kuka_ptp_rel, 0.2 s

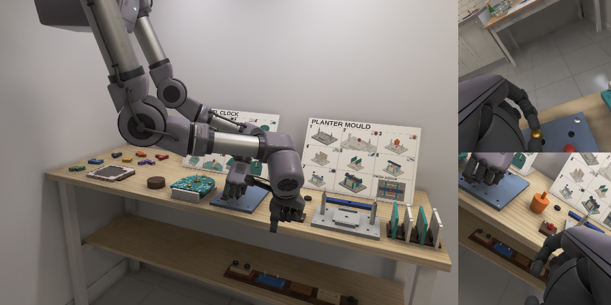R joints 9 -5 73 30 -70 -63, 444 -132 78, -12 4 -99, 53 85 -3, 13, tips 15 27 108, 23 67 110, 5 43 74, -11 40 66, -27 37 59. L joints 17 -2 51 31 -88 -109, 353 164 25, -16 4 -99, 29 96 -1, 2, tips 15 -33 108, 22 -56 109, 5 -45 63, -12 -42 56, -28 -40 51. Torso joints 790. Base. Camera 218 -878 511, 12 95 -28, 99 -12 2

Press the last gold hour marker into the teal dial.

R: GRIP(13.7)
L: PTP_REL {A1 -2.87, A2 -0.15, A3 8.62, A4 -0.13, A5 -4.96, A6 2.95}
L: GRIP(0.0)
